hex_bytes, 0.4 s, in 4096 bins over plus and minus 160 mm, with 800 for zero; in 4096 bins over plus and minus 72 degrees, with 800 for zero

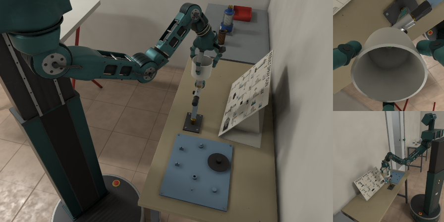R 166 635 924, 0 100 0, -99 0 -12, 83, tips 0 -49 152, 44 25 153, -44 25 152. Base. Camera 1735, 1 70 71, 100 -2 0

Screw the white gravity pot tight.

7F18028098007FACF98D98008547F57897C37E887C7C07E7800800800
